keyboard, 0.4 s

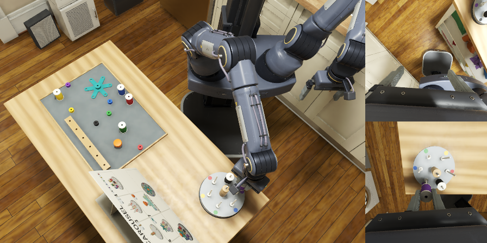R 256 1030 289, 0 100 0, -73 0 68, 27. L 514 891 560, 0 100 0, -100 0 -1, 110. Base. Camera 1185, 4 89 45, 100 -5 0

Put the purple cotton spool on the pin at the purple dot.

R> f37 x27
